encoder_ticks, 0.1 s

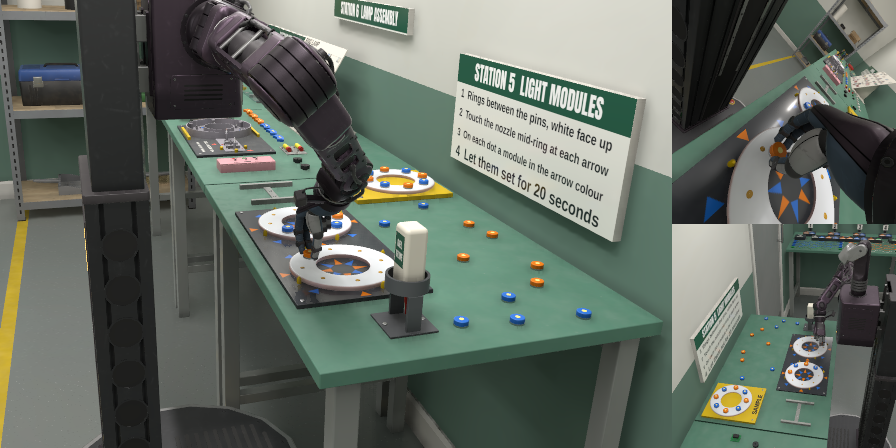R joints 67 90 -116 134 95 -36 -74, 200 -219 829, 1 0 -100, -14 99 0, 17, tips 12 24 104, 20 54 105, 5 54 105, -8 36 47, -18 35 42. Torso joints 675. Base. Camera -170 -1339 1303, 33 88 -34, 94 -34 4
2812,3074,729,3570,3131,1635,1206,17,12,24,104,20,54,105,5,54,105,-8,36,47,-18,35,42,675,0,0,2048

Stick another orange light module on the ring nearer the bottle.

2785,3062,710,3559,3111,1665,1185,2,13,36,101,19,49,104,5,48,103,-9,35,47,-18,34,43,675,0,0,2048
